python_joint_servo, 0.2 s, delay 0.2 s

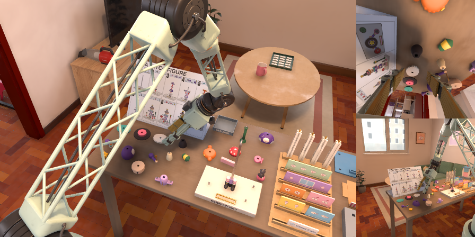R joints 20 43 107 39 56 33, 706 -63 63, -8 59 -80, -99 -12 2, 81. Torso joints 13. Camera -125 -415 956, 70 27 -66, 38 -92 3
arm.servo_j([0.356, 0.758, 1.866, 0.682, 0.977, 0.578])
arm.gripper.move(0.081)
torso.move(0.013)

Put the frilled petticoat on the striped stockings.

arm.servo_j([0.340, 0.737, 1.943, 0.816, 0.889, 0.579])
